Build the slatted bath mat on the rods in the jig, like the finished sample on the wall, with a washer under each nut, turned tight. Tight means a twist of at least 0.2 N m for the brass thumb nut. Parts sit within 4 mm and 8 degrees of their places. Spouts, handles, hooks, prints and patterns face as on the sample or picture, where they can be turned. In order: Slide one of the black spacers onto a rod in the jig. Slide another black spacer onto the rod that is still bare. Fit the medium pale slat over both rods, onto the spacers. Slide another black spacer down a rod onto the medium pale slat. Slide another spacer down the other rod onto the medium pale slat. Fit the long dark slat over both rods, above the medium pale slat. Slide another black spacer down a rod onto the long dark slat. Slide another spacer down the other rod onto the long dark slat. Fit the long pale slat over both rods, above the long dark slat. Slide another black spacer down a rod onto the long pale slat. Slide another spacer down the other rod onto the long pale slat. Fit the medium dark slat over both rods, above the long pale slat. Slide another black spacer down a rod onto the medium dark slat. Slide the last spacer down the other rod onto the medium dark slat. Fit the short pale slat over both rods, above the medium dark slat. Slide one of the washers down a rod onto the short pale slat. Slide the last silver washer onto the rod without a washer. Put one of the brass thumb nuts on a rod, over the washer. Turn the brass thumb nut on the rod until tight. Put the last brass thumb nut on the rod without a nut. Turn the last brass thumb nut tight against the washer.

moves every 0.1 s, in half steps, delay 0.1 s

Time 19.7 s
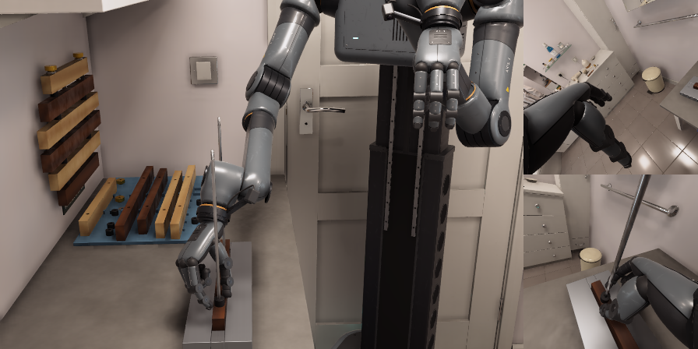C520 R479640478531592474426506433018t517523624i526570625m506544573r487540565e505568590 L568556478500600500523500597096t517513622i529394623m506393625r482393621e616578538

R487456511500504498500
R484430518502506500500
R486410523504512500500
R489400529508518499500
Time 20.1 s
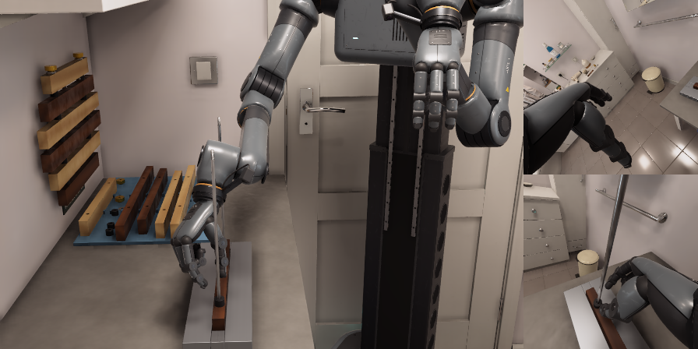C520 R477629480530591473423506436017t517523624i526569625m506544575r487541566e501570596 L568556478500600500523500597096t517513622i529394623m506393625r482393621e616578538

R491394529510520499500e478496522
R491394529510522499500e479490512
R489398535512524499500e484492505
R482406548514528499500e486494505
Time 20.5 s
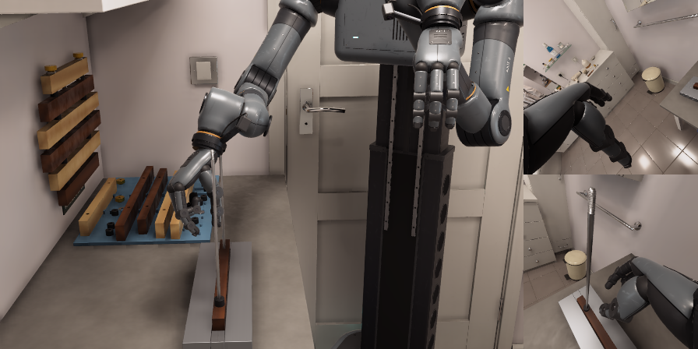C520 R475606487526593474414510450017t517523624i526569625m506544575r487541566e497570601 L568556478500600500523500597096t517513622i529394623m506393625r482393621e616578538

R480418562514532501500
R475440575516534501500
R471462581516534499500
R470480585516534499500
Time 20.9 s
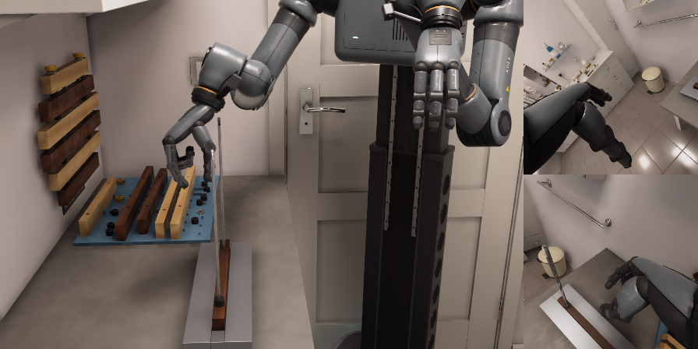C520 R470590502520595478405514474017t517523624i526569625m506544575r487541566e495569604 L568556478500600500523500597096t517513622i529394623m506393625r482393621e616578538

R468496589516536499500
R466510593516536501500
R467520597516534501500e498510546
R467528601516532499500
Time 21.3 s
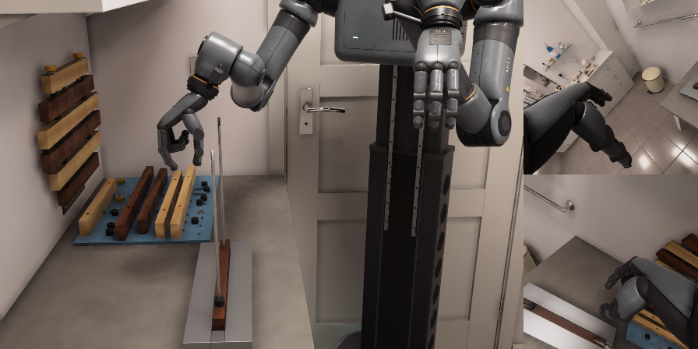C520 R462590522515597484401516502017t517523624i526569625m506544575r487541566e495572611 L568556478500600500523500597096t517513622i529394623m506393625r482393621e616578538

R469532601516532499500
R473534601516532501500
R477536601514532501500
R483538602514532499500
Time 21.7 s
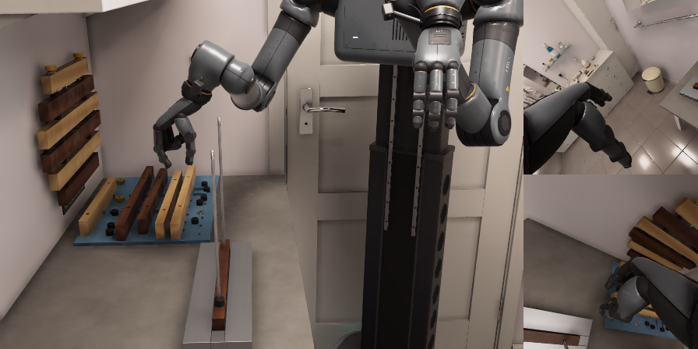C520 R456596545512599491405514527017t517523624i526569625m506544575r487541566e497575623 L568556478500600500523500597096t517513622i529394623m506393625r482393621e616578538

R487540602514532499500e517508555
R489540599514532501500e542520536
R493542599516532501500e579534511
R499544600516534499500e585532504
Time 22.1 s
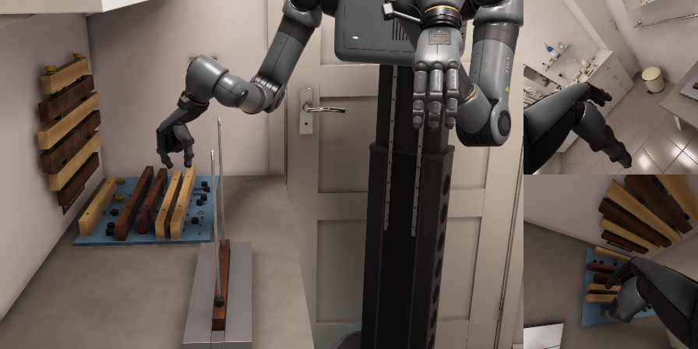C520 R453605567511599497415511551017t517523624i526569625m506544575r487541566e503578634 L568556478500600500523500597096t517513622i529394623m506393625r482393621e616578538

R503546600516532501500e572520514
R505548598514530501500
R507548598514530501500
R509548600514528501500
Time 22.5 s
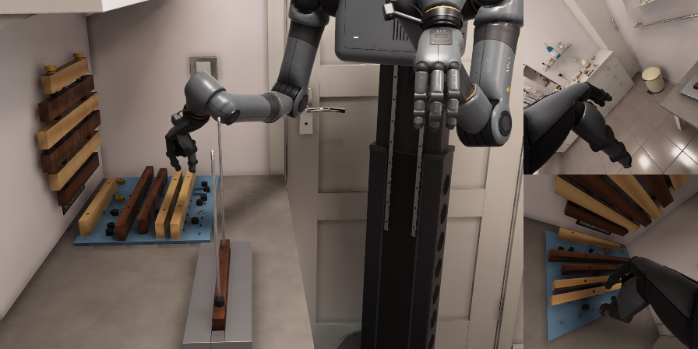C520 R453615589512599505430505571017t517523624i526569625m506544575r487541566e519583638 L568556478500600500523500597096t517513622i529394623m506393625r482393621e616578538

R511548599512526499500
R511546597510526499500
R511546597510524501500e528494540
R513548597510522501500e524492540
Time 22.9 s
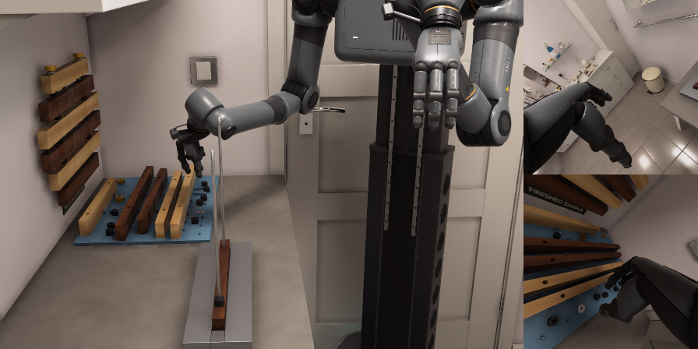C520 R455626611514599510446499584017t517523624i526569625m506544575r487541566e527583646 L568556478500600500523500597096t517513622i529394623m506393625r482393621e616578538

R510552591510520499500e516490541
R507558578508518499500e511490529
R505562558506512499500e509494515
R505550532
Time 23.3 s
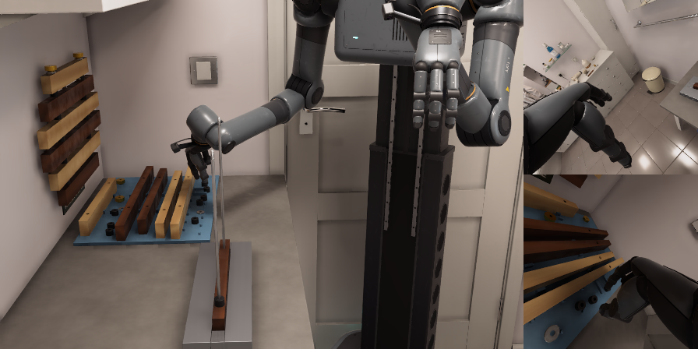C520 R457638630516598515459493591017t517523624i526569625m506544575r487541566e531581655 L568556478500600500523500597096t517513622i529394623m506393625r482393621e616578538

R503532510
R502516502
R500506500
hold
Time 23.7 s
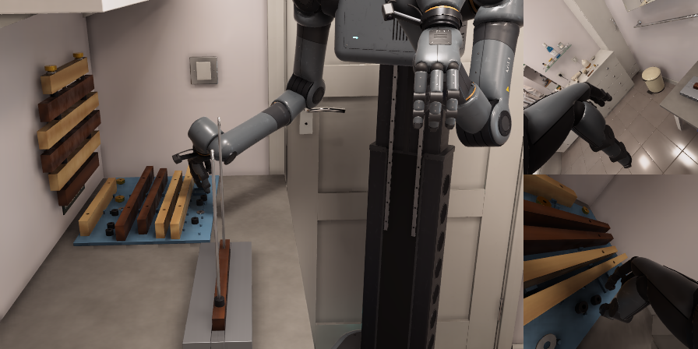C520 R458644633516598515459493591017t517523624i526569625m506544575r487541566e532581655 L568556478500600500523500597096t517513622i529394623m506393625r482393621e616578538

hold
hold
R502512498
R502526498498502502500
R502530500
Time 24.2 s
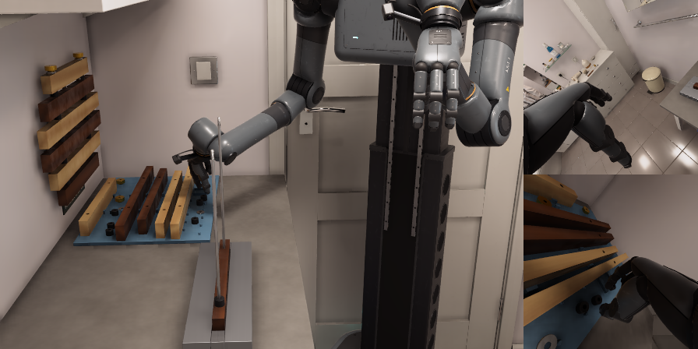C520 R458646633516598515459493591017t517523624i526569625m506544575r487541566e532581655 L568556478500600500523500597096t517513622i529394623m506393625r482393621e616578538

R502526500
R500516500
hold
hold
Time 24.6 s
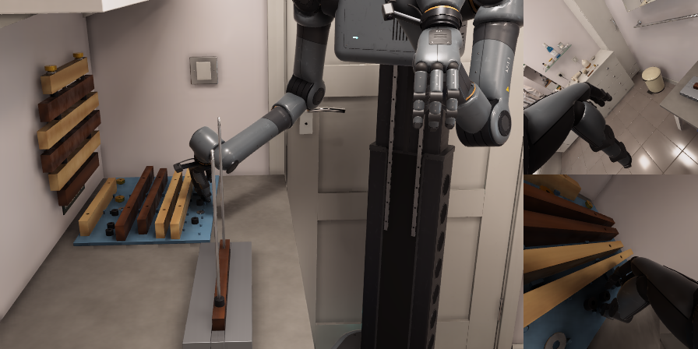C520 R458651633515598514460493591017t517523624i526569625m506544575r487541566e532581653 L568556478500600500523500597096t517513622i529394623m506393625r482393621e616578538

Rt501504500i500497500
Rt500506500i499494500
Rt500506500
Rt500506500i500494500
Rt500506500i499494500
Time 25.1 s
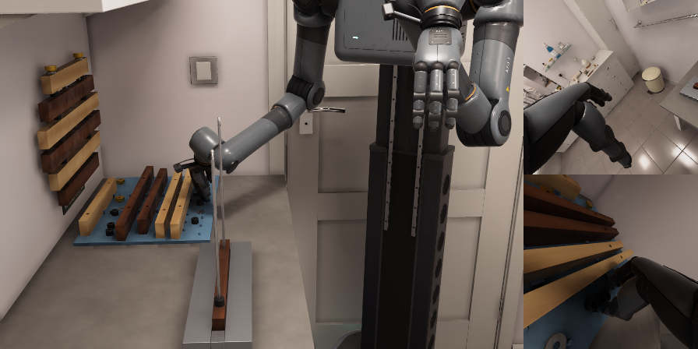C520 R458651633515598514460493591009t517528624i525564625m506544575r487541566e532581653 L568556478500600500523500597096t517513622i529394623m506393625r482393621e616578538

Rt500506500i499494500
Rt501504498i500496498
Rt501505497i499494497m500500497r500500497
Rt502505498
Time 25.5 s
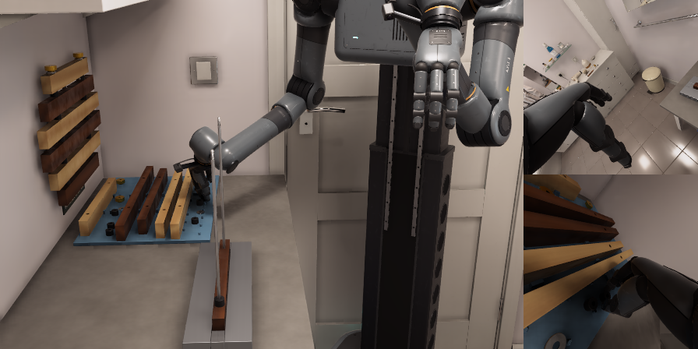C520 R458651633515598514460493591005t516531624i525561626m506544575r487541566e532581653 L568556478500600500523500597096t517513622i529394623m506393625r482393621e616578538

Rt501509498i499492498m500500497r500500497
Rt502509499m500500497r500500497
hold
Rm500500497r500501498
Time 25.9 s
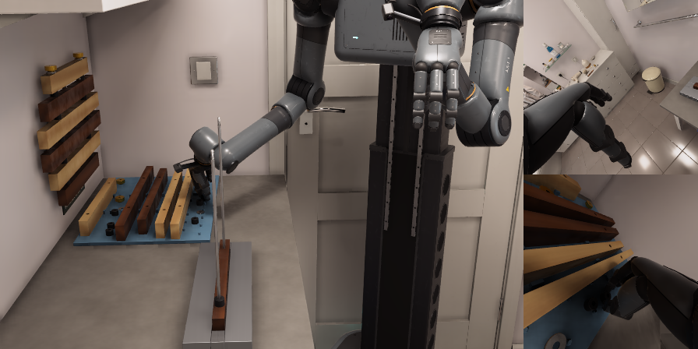C520 R458651633515598514460493591004t515532623i525560625m506544571r487541562e532581653 L568556478500600500523500597096t517513622i529394623m506393625r482393621e616578538

R500496500
R500482500
R500464498500498500500
R501444484500494500500
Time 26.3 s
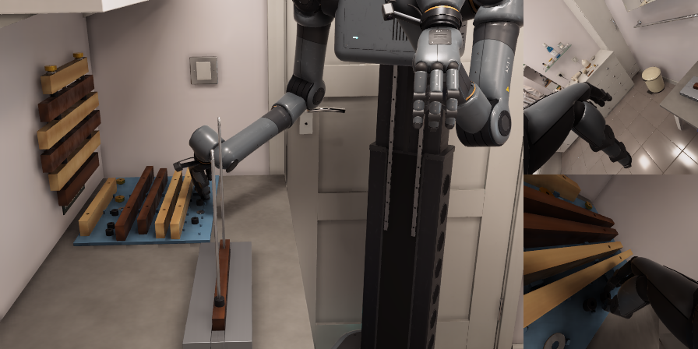C520 R458649633515598514460493591004t516532624i525560625m506544568r487542561e532581654 L568556478500600500523500597096t517513622i529394623m506393625r482393621e616578538

R501432468500488500500e495496511
R501438444500478500500
R499452426500468498500
R499460422502464498500
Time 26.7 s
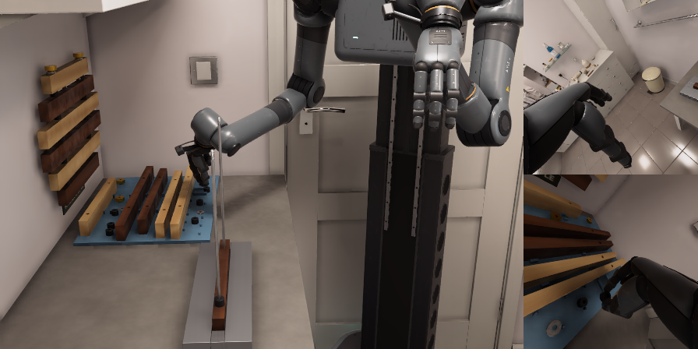C520 R458636626513598515451493587004t516532624i525560625m506544568r487542561e532581655 L568556478500600500523500597096t517513622i529394623m506393625r482393621e616578538

R499464426500464500500
R502464432500464500500
R504462433500464500500
R504462437498464500500e474496502
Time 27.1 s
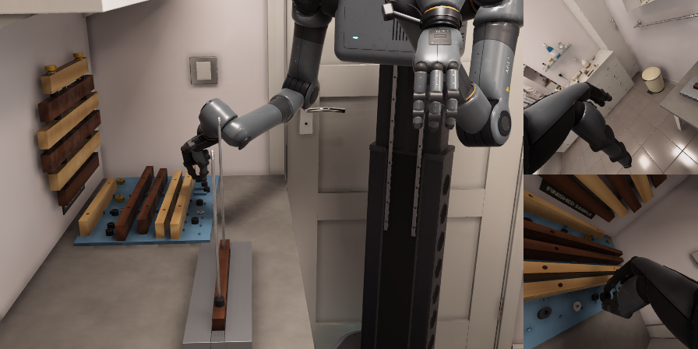C520 R458628609509598520429492570004t516532624i525560625m506544568r487542561e528581654 L568556478500600500523500597096t517513622i529394623m506393625r482393621e616578538

R505460441498464500500
R505460443500464500500
R505460447500464500500
R508462451500464500500
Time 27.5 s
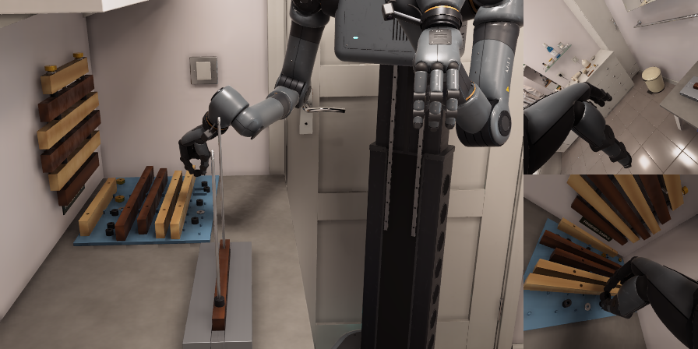C520 R459619596503598521412492547004t516532624i525560625m506544568r487542561e522580654 L568556478500600500523500597096t517513622i529394623m506393625r482393621e616578538

R508462455498464500500
R508460457498464500500t504508498m500500499r500500499
R508460459500464498500
R508460459500464498500e470490505
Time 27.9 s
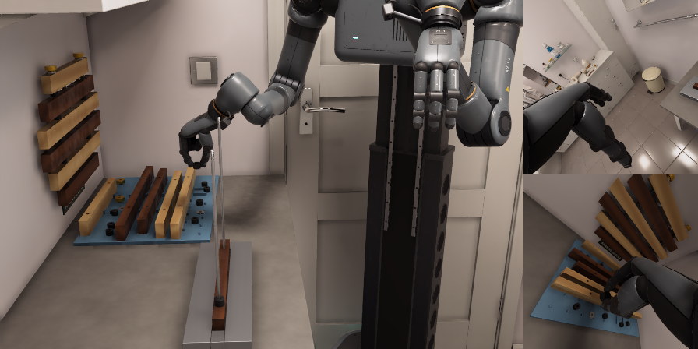C520 R461610586497598521403492521004t516532624i525560625m506544568r487542560e518579654 L568556478500600500523500597096t517513622i529394623m506393625r482393621e616578538

R510460459500464500500
R510458459500464500500
R510456459498464500500
R510456461498464500500
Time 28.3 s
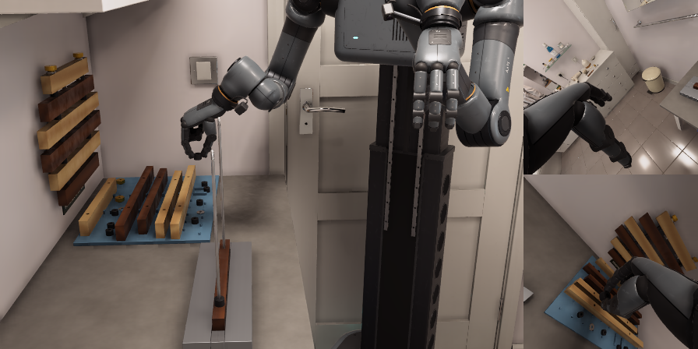C520 R463601576491598520401492493004t517532624i525561625m506544567r487542560e511577655 L568556478500600500523500597096t517513622i529394623m506393625r482393621e616578538

R512456461500464500500
R512458461500464500500
R510460461500464500500e469488495
R511460463500464498500e469486493
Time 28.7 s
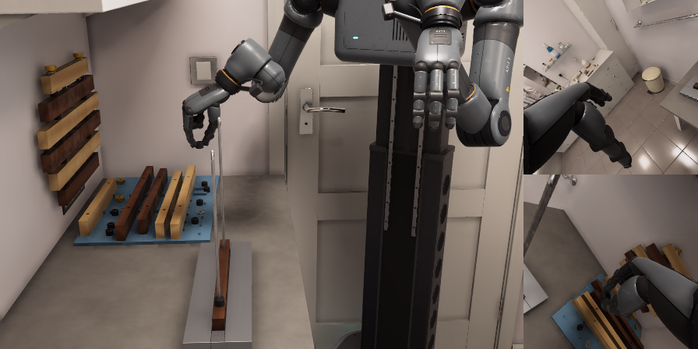C520 R465591568486598516406492466004t517532624i525561625m506544567r487542560e506575653 L568556478500600500523500597096t517513622i529394623m506393625r482393621e616578538

R513458463500464498500
R516452456498464500500
R520448450498464500500
R523446446500464500500
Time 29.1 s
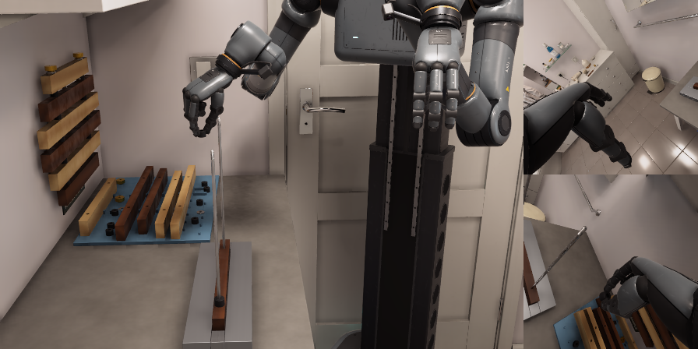C520 R468582559482598512420492441004t517532624i525561625m506544567r487542560e499573650 L568556478500600499523500597096t517513622i529394623m506393625r482393621e616578538

R525446443500464500500
R527446443500464498500t501508498
R529446445500464498500
R529450445498466500500
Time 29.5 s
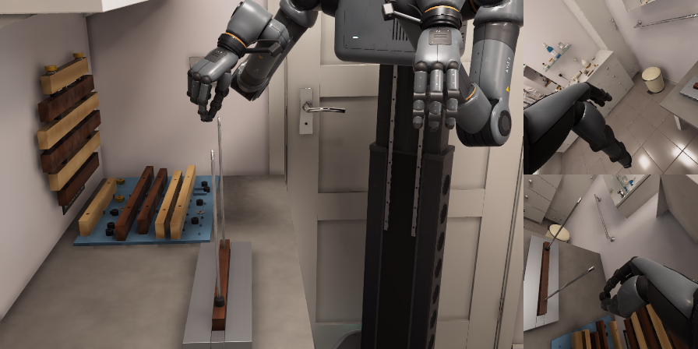C520 R474570546479598507439493421004t517532624i525561625m506544567r487542560e492571639 L568556478500600500523500597096t517513622i529394623m506393625r482393621e616578538

R525460449498470500500
R517484466500480500500
R510506481500490500500
R505510491
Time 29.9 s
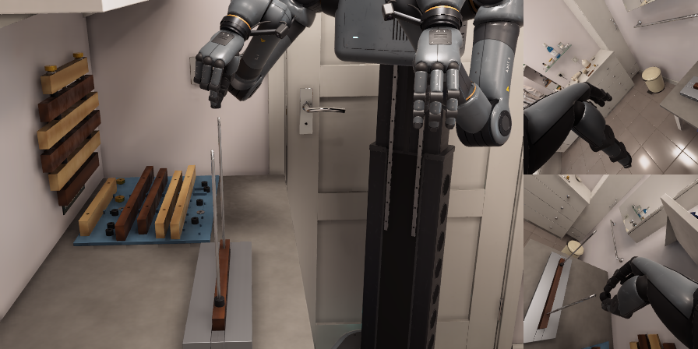C520 R479562536478598502457493410004t516532624i525561625m506544567r487542560e488569629 L568556478500600500523500597096t517513622i529394623m506393625r482393621e616578538

R502504498
R500502500
hold
hold
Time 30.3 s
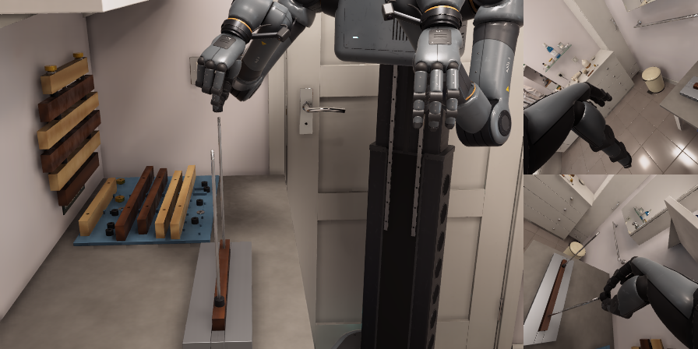C520 R480563534478598502459493409004t516532624i525561625m506544567r487542560e488569629 L568556478500600500523500597096t517513622i529394623m506393625r482393621e616578538

hold
R502506500500500498500
R502512500
R502514500
R500512500t503507498
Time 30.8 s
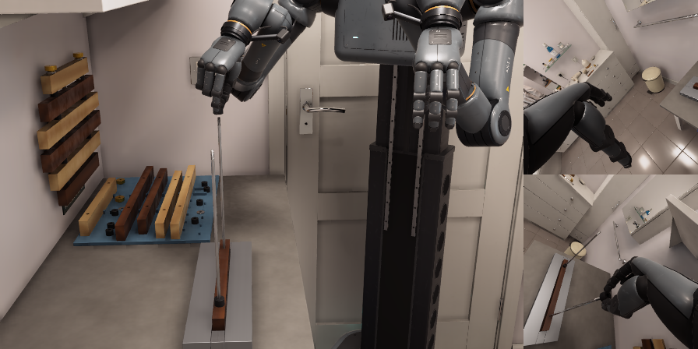C520 R480565534479598502459493409004t516532624i525561625m506544567r487542560e488569629 L568556478500600500523500597096t517513622i529394623m506393625r482393621e616578538

R500512502
R500510502
R500506500
hold
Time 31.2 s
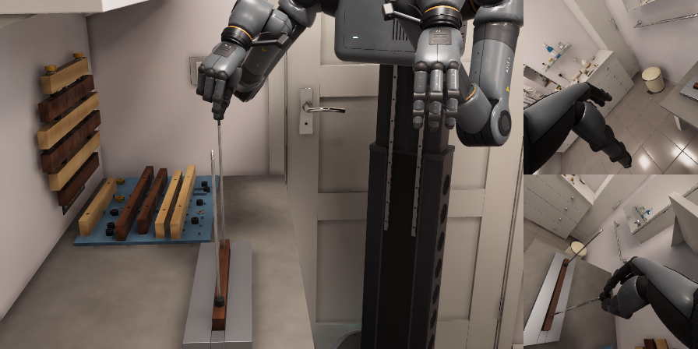C520 R480567534479598502459493409004t517532624i525560625m506544567r487542560e489570631 L568556478500600500523500597096t517513622i529394623m506393625r482393621e616578538

hold
hold
R500514500498500496500
R498528500497500492500
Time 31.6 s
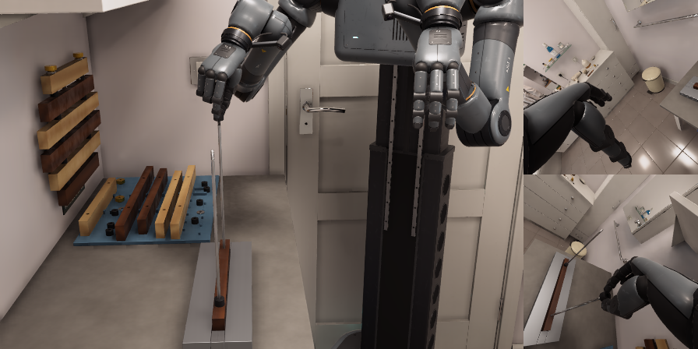C520 R480568534479598501459493409004t517532624i525560625m506544567r487542560e489570631 L568556478500600500523500597096t517513622i529394623m506393625r482393621e616578538

R496528502496498480500
R494522503493498469500
R492520503491500465500
R494518501491500463500
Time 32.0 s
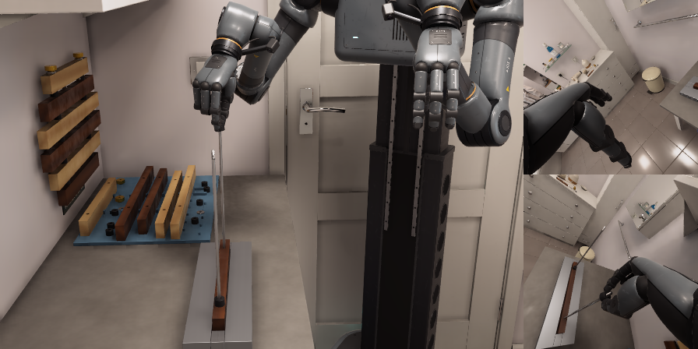C520 R480574534497600497459496409004t517532624i525560625m506544567r487542560e493572635 L568556478500600500523500597096t517513622i529394623m506393625r482393621e616578538

R494518503493500463500
R494520503493500465500
R494522503491500465500
R494528501491500465500
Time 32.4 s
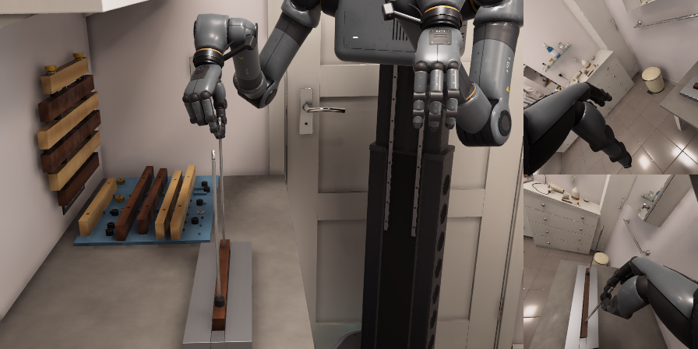C520 R479578534525596491459503409004t517532624i525561625m506544567r487542560e498575636 L568556478500600500523500597096t517513622i529394623m506393625r482393621e616578538

R494558501496500476500
R496588500499500490500
R500604502
R502608502
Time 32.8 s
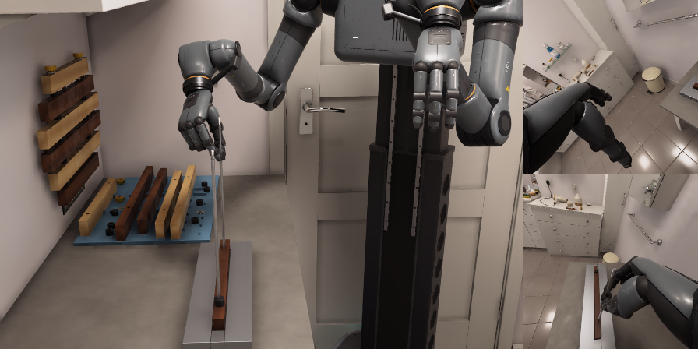C520 R479592534540591489460506409004t517532624i525560625m506544567r487542560e504578638 L568556478500600500523500597096t517513622i529394623m506393625r482393621e616578538

R502610500
R500610502
R500608502
R500608500
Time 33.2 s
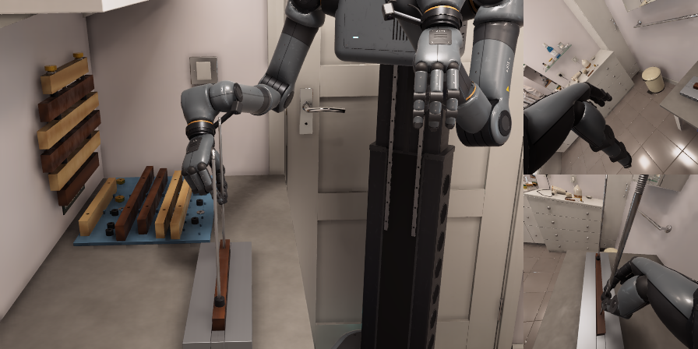C520 R479617534540591488459506409004t517532624i525561625m506544567r487542560e510580641 L568556478500600500523500597096t517513622i529394623m506393625r482393621e616578538

R500598500
R500584502t501505499i499494498
R500560502t501502500i500498500
R500536500t500499500i500501500
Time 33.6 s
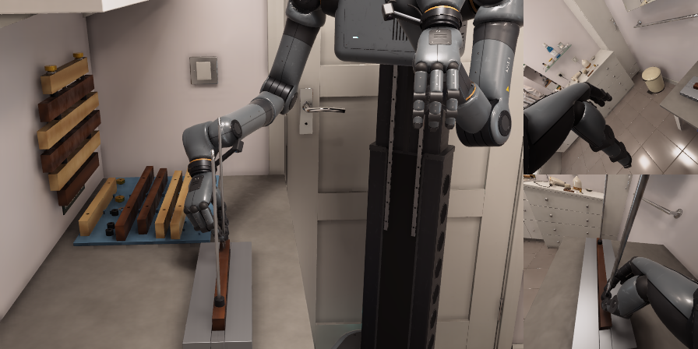C520 R479637534540591488459506409004t517532624i525561625m506544567r487542560e512581640 L568556478500600500523500597096t517513622i529394623m506393625r482393621e616578538

R500516500t500499500i500501500
Rt500498500i500502500
R500500500t500497500i500502500
Rt500495500i500505500m500500501r500500501
